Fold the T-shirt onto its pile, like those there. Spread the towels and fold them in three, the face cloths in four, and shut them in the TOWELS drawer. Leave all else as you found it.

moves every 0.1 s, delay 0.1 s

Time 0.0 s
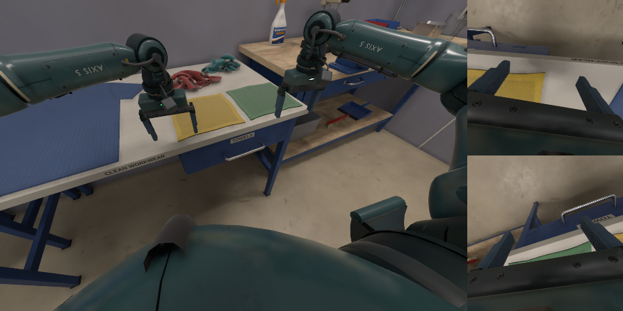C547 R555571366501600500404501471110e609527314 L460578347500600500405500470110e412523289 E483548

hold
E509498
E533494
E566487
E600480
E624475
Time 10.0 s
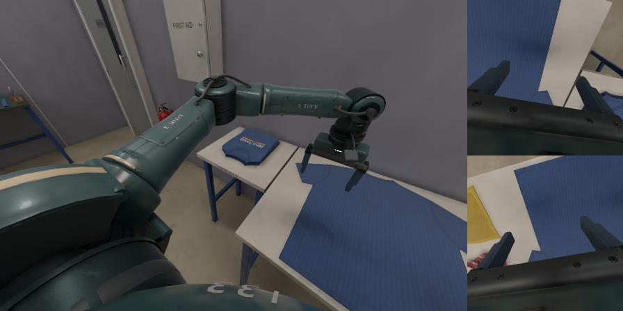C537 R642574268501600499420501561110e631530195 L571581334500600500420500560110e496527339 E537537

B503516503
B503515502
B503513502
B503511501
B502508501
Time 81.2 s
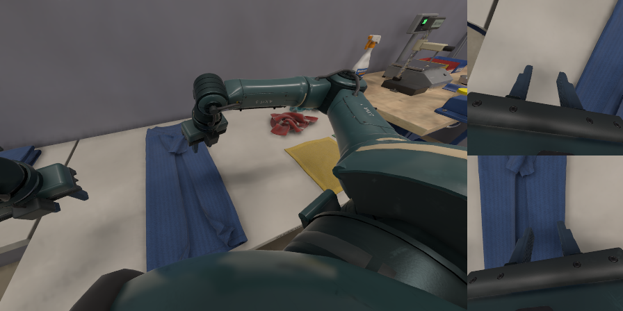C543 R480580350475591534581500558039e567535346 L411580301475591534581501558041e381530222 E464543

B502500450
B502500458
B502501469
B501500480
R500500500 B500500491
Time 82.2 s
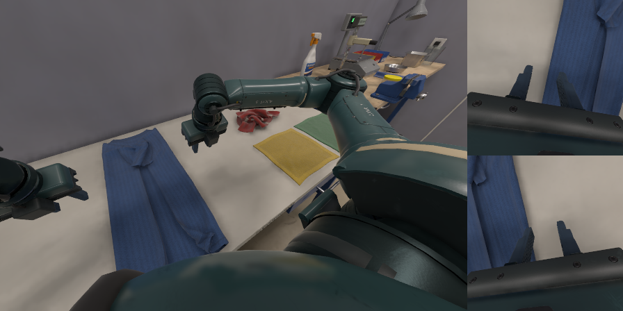C543 R480580350475591534581500558039e567535346 L411580301475591534581500558041e381530221 E464543

E515501
E542503
E576506
E602508
E611509
E598508
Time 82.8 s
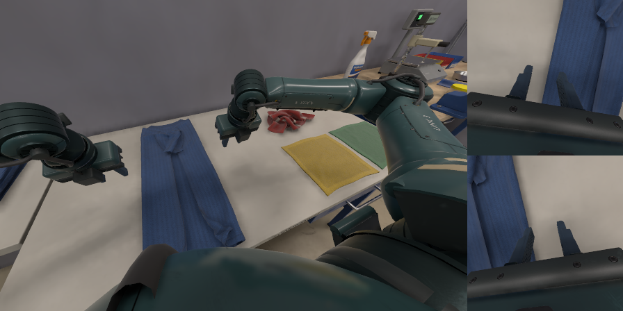C544 R511580353485591540594500535039e594535326 L431580323485591539594500535041e382530254 E479544

E568505
hold
hold
hold
hold
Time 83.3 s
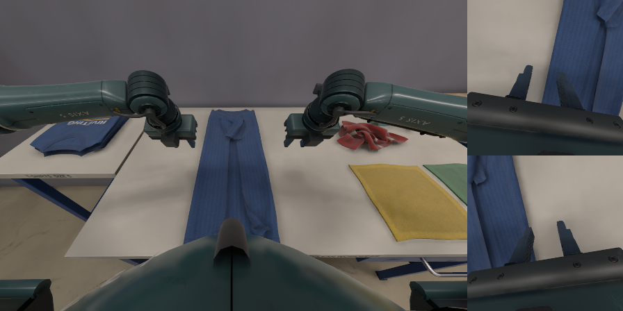C545 R552579344500591542600500500039e621535290 L468579344499591542600500500041e397529296 E500546

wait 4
R500499500e500502500 L500499500e500502500
Re500504500 Le501504500
Re499506500 Le500505499
Re499508500 Le500506499
Re499509501 Le501509499
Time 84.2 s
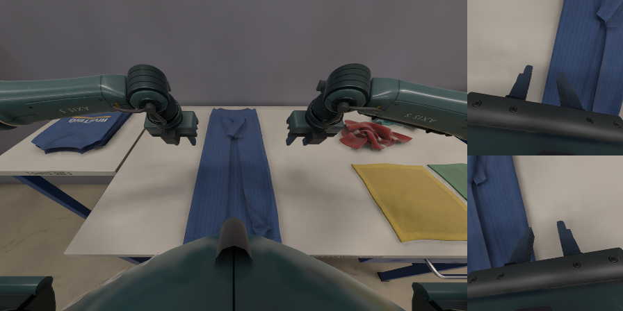C545 R553576344500591542600500500039e621533289 L468576344500591542600500500041e397528297 E500546

Re499510501 Le501509499
Re499511501 Le501511499
Re498511501 Le501511499
Re498512501 Le502512499
Re498513501 Le502512499
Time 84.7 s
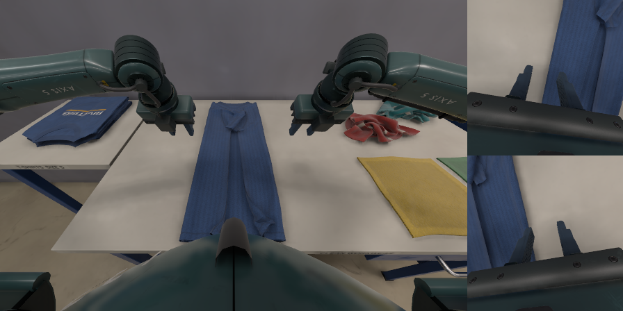C545 R553567344500591542600500500039e620529290 L468567344500591542600500500041e398523296 E500546

R500500500e498513501 Le502512499
Re498511501 Le502511500
Re498510501 Le502510500
R500500500e498509501 L500501501e502509499
Re498509501 Le502509499
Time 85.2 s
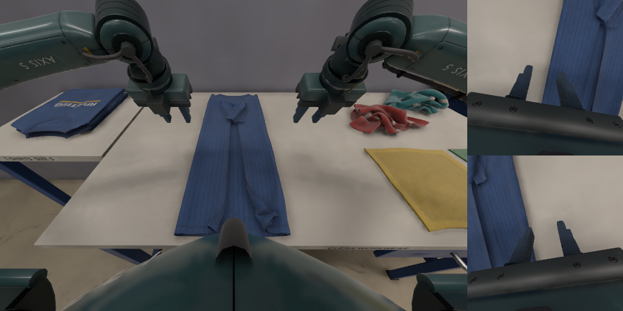C545 R553556344500591542600500500039e619525290 L468556344500591542600500500041e399519296 E500546

R500501500e498507501 Le502507500
Re499505500 Le501504500
hold
hold
hold
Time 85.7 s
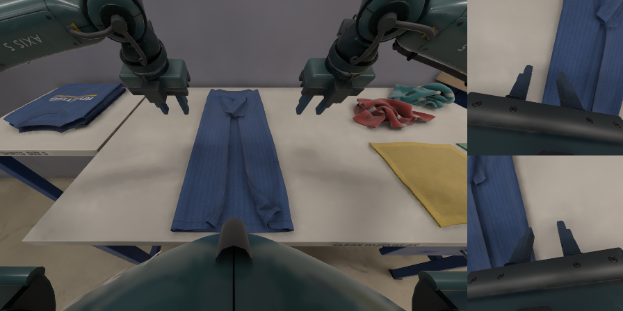C545 R553551344500591542600500500039e618523290 L468551344500591542600500500041e400517295 E500546

hold
B503500500
B514500500
B529500500
B540500500
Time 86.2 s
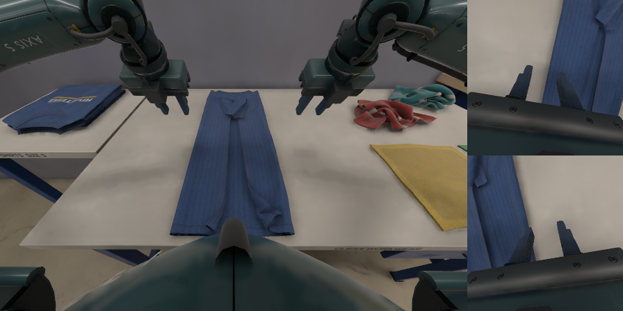C545 R553551344500590543600500500039e618523289 L468551344500591542600500500041e400517295 E500546

B540500500
B530500500
B513500500
hold
hold
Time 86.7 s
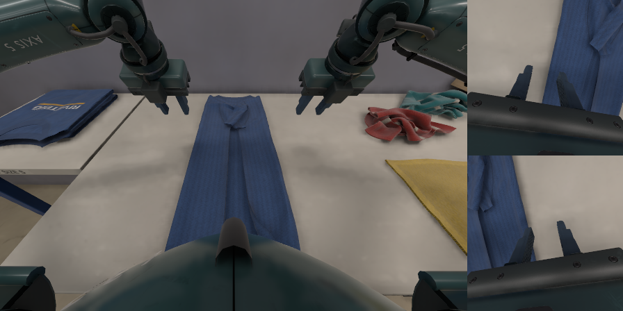C545 R553551344500591542600500500039e618523290 L468551344500591542600500500041e400517295 E500546

hold
hold
hold
R497500507501499500500 L501500507501501500500
R493500515503498500500 L502500515503502500500
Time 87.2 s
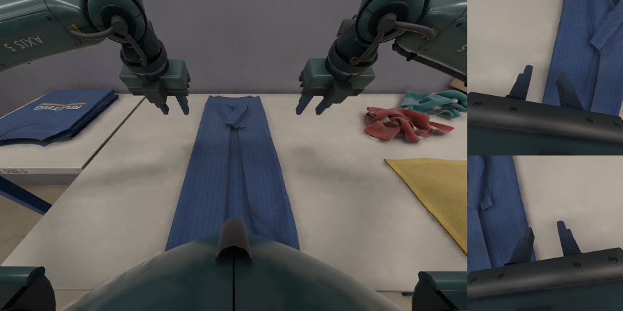C545 R553551344500591543600500500039e618523290 L468551344500591542600500500041e400517296 E500546

R489502524505498500500 L504502524505502500500
R486502530506497500500 L505503530506503500500
R484503537507496500500 L506504537507504499500
R484505540507496501500 L505505540507504499500
R484507542508496501500 L506506541508504499500
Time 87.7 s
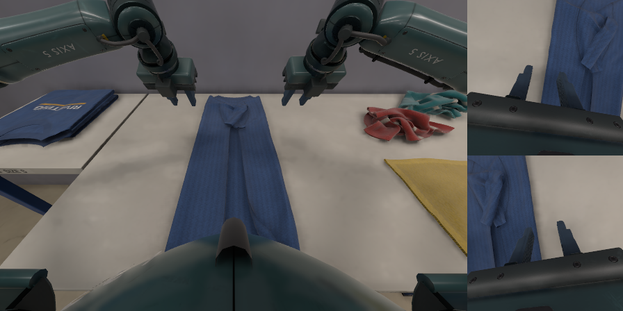C545 R546552360497586551600500506039e613524296 L471552360503586551600500494041e403519299 E500546

R485507542508497501503 L506508541508504499500
R485509542508497501500 L506509542508504499500
R486510542508497501500e483506512 L506510542508503499500e512507509
R488511542508497501500e482505512 L506511541508502499500
R489510542508498501500 L506511541508502499500
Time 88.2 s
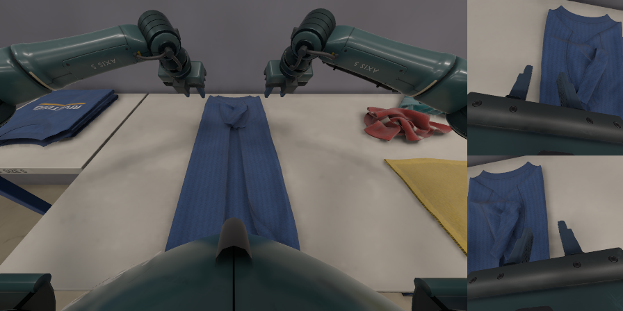C545 R538557382493578562599500511042e603528304 L474557382507578562599500488041e409524304 E500546

R490512543507499502500 L506512542507502499500
R491513543507499502500 L506513543507501499500
R493514542507499501500 L506514542507500499500
R494515541507500501500 L506516541507500499500
R495518541507500501500 L506518540507500499500
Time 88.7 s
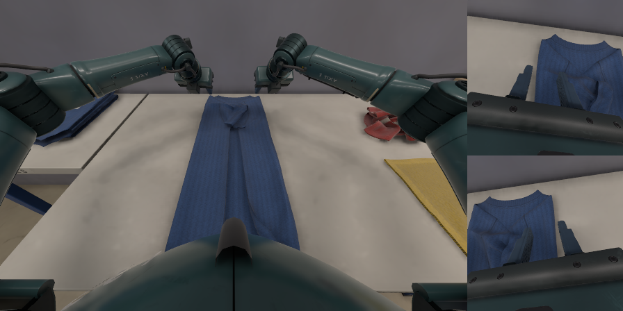C545 R534564405490570571599500514042e591533310 L477564405510570571599500486041e419530310 E500546

R495519540506500501500 L506520539506500499500
R496520536505500501500 L505519535505500499500
R498518531505500501500 L504518530505500499500
R499515524504501501500 L503515524504500499500
R499511517503501501500 L503511517503500499500
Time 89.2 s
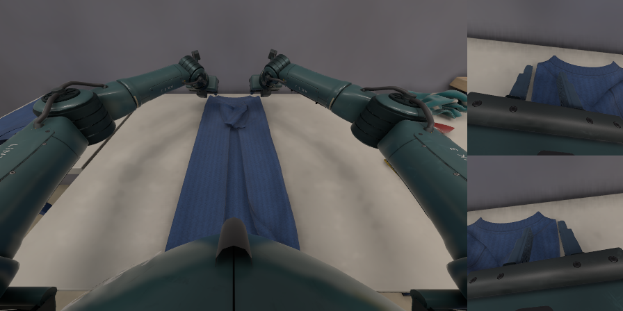C545 R532574423489563577599500514042e576540315 L479574423511563577599500486041e435538315 E500546

R499505509 L502504509
hold
hold
hold
R500501500 L500501500
R499503499501501499500 L502503500500499501500
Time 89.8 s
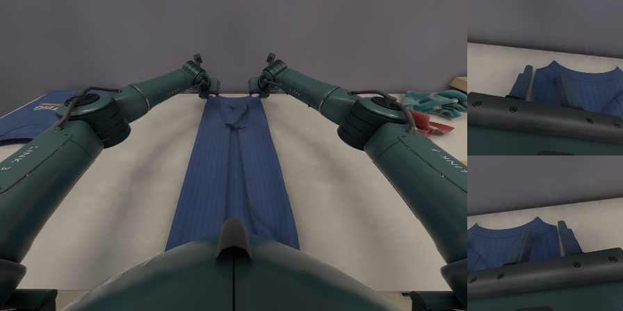C545 R532576427489562578599500513042e570542316 L480576427511562578599500486041e442540316 E500546

R497505499501502498500 L504505499500498502500
R497507498500502498500 L505506499501497502500
R496507498500502498500 L506506499501497502500
R496507498500502498500 L506506499501498502500
R497505499500502499500 L504505499500498501500
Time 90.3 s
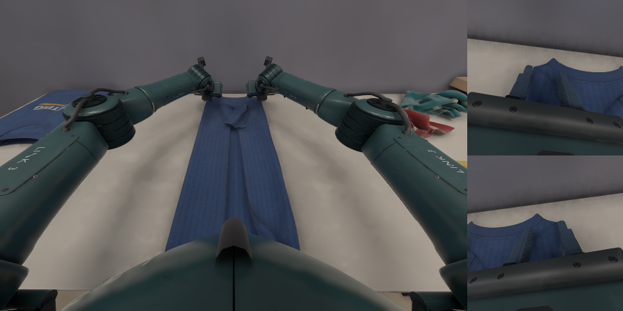C545 R531578426493561579599497511042e569543316 L482578426507561579599503490041e444541316 E500546

R498504499 L503504499500499501500
hold
hold
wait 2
R500501500 L500501500
R500502500 L500503500
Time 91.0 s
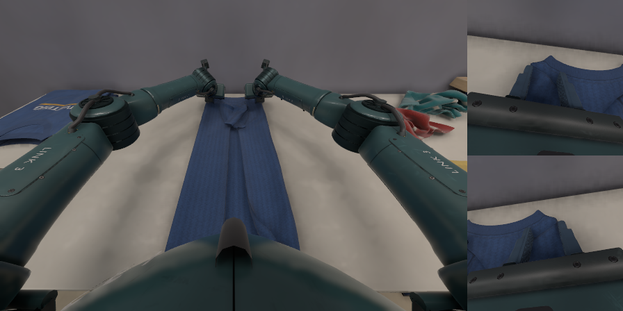C545 R529580425495561579600496509042e568543316 L483580426504561579599505491041e446541316 E500546

R500504500 L500504500
R501504500500500499497 L500505500
R500504500500500499509 L500505500
R500504500 L499505500
R500504501
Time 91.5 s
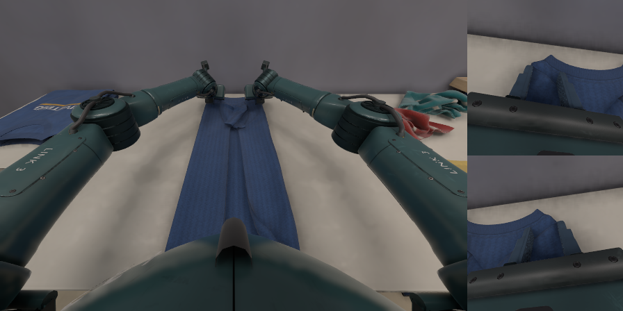C545 R530581426496561579599495509041e568544316 L483580426504561579600504491041e446542316 E500546

R500505501 L500506500
hold
R500505500
R499506500499500501493 L500506500499499501494
L501507500
R498506500499500500490 L501507500498500501492
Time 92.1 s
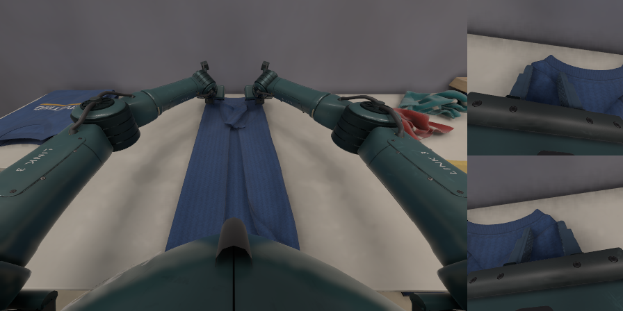C545 R530581426496561580600495509040e568544316 L483580426504560580600504492037e446542316 E500546

R497506500 L501506500
R496506500499500500494 L500506500499500501496
R496506500 L501507500
R497506500499500501495 L501507500499500501494
R497506500 L502507500
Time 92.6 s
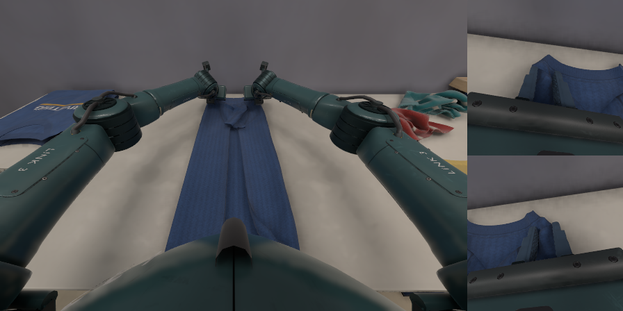C545 R529581426496560580600495509025e567544316 L484581426504560580600504491026e447542316 E500546

R497506500499500500494 L501507500498499500495
R496506500
R497507500498500500494 L501506500499500501494
R497506500 L502507500499500501500
R497506500499500500497 L502507500499500500497
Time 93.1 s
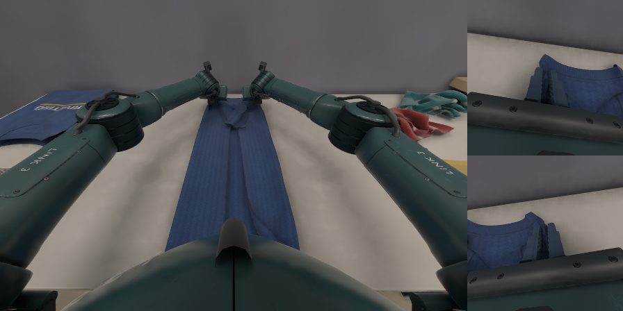C545 R527581426496560580600495508009e566544316 L486581426504560580600504491009e448542316 E500546

R497507500 L502507500
R497507500 L502507500
R497506500 L503507500498500501500
hold
R498507500498500501490 L501507500498500500490
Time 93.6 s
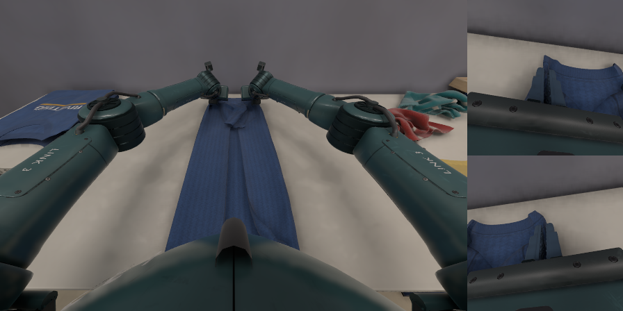C545 R526581426496560580600495508006e565544316 L487581426504560580600505492006e449542317 E500546

hold
R499506500 L501506500499500500500
hold
hold
hold
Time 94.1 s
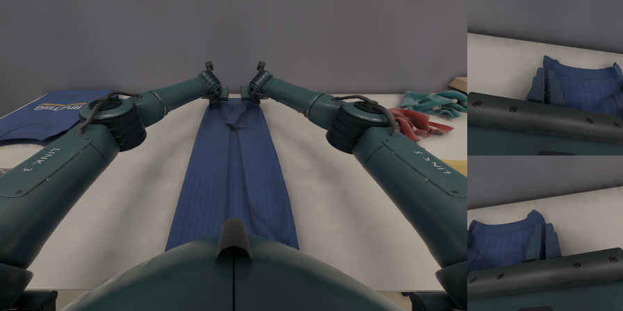C545 R526581425496560580600496508005e565544316 L487581426504560580600505492005e449542316 E500546

R499501500499499500500 L500501500499501500500
R499495499 L501496499
R500486498500498500500 L500487498499502499500
R501477496501497500500 L500477497501503499500
R501472494501497501500 L500472495502503499500
R500470492502497501500 L500472493502504499500
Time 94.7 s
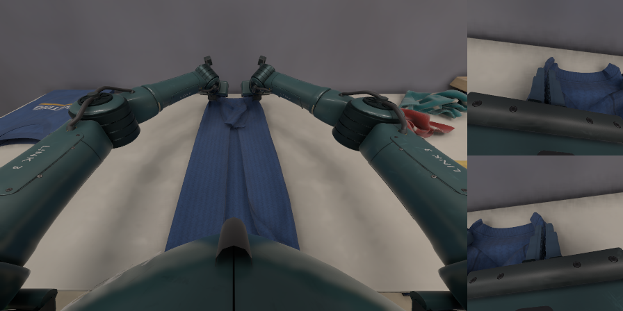C545 R526576424494560580599496511005e568541316 L487575425507560579599504489005e446540316 E500546

R500470491503496501500 L499471491502504499500
R500471489503496502500 L499471488503504498500
R501472486504495502500 L500472486504505498500
R500473483504495502500 L499474483504505497500
R500475481505495503500 L499475481505505497500
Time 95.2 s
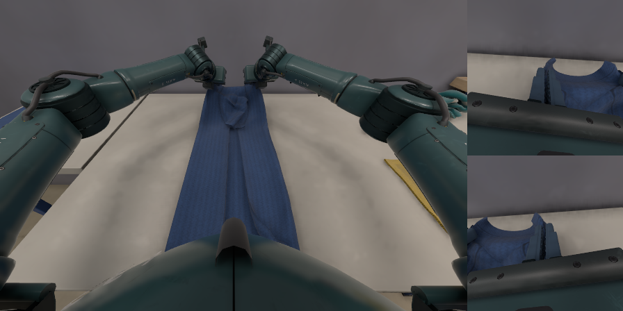C545 R526560418487556582598498518005e579536314 L487560419514556582598502482005e434533315 E500546

R500477480505496503500 L499477480505504498500
R501478478505496502500 L500478479505504498500
R501478477505497502500 L500478478505503498500
R500480476505498501500 L499480476505502498500
R500482476505498501500 L499482475505502498500
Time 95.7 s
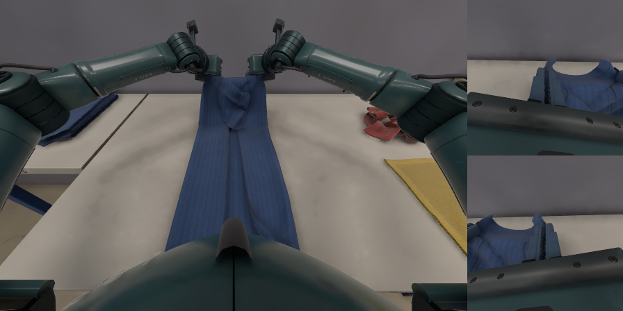C545 R526547407478547586597500524005e592533310 L487547408522547585597500475005e420530310 E500546

R500484477505498501500 L499484477504502499500
R501487479504498501500e515496492 L500487480504502499500e486493492
R501491483503499501500e511496493 L500490484e489495494
R500494488 L500494488502501500500e493498496
R500497494 L500497493
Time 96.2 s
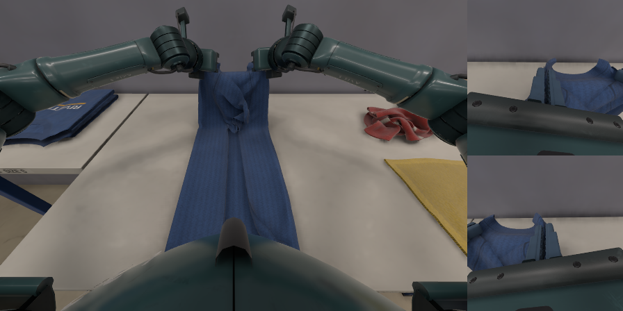C545 R526539396475539589596500527005e601531306 L487539397526540588596499472005e411527306 E500546

R500499498501499500500
hold
R500501500500500500500
hold
R500500500
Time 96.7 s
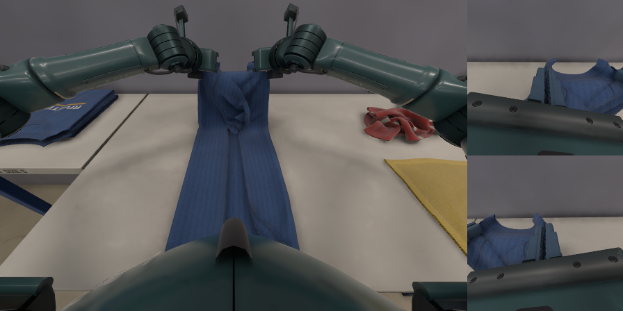C545 R526539394474538589596500528005e602532305 L487539395526539589596500472005e410527305 E500546

hold
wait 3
B497500500
B489500500
B478500500
B467500500
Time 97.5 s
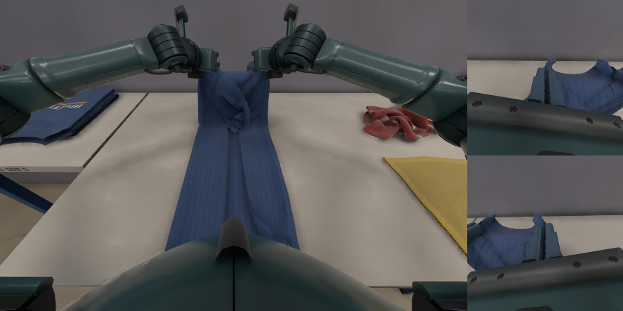C545 R526539394475539589596500527005e602531306 L487539395526539588596500472005e410527306 E500546

B457500500
B449499500
L499499499 B443499500
B437500500
B434500500
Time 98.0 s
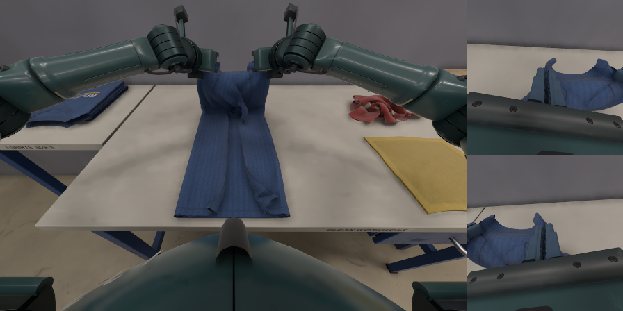C545 R526539394475538589596500527005e602532309 L487539395526539589596500472005e410527309 E500546

B432500500
B432499500
B435499499
B440500499
B445500500
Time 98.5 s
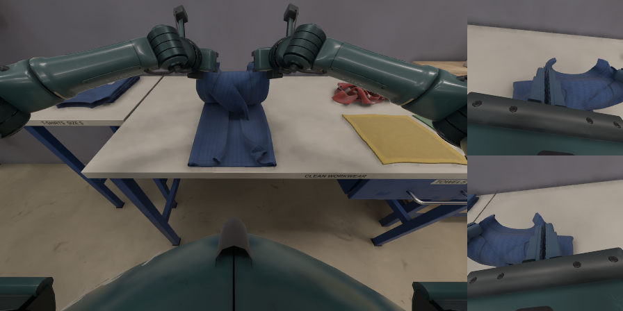C545 R526539394475538589596500527005e602532309 L486539395526539589596500472005e410527309 E500546

B452500500
B460500500
B470500500
B480500500
B491500500
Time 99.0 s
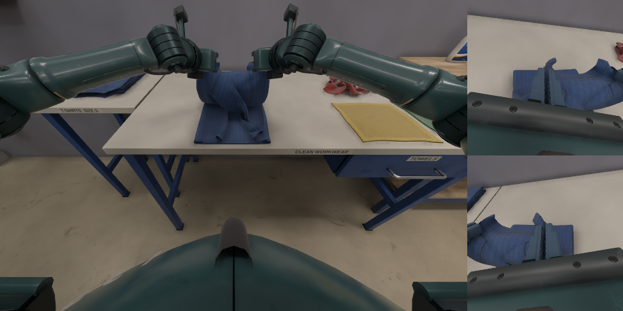C545 R526539394475538589596500527005e602532307 L486539395526539589596500472005e410527307 E500546

hold
hold
B499500500
hold
hold
